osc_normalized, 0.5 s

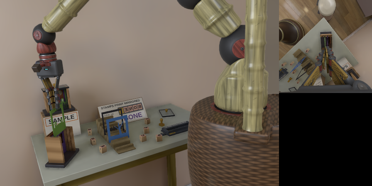R 715 150 242, 0 0 -100, 95 31 0, 1. Base. Camera -95 861 539, 49 -83 -26, -87 -49 -7

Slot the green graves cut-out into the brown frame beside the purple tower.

[0.004, -0.004, -0.374, 0.000, 0.000, 0.000, 1.00, 0.000, 0.000, 0.000]
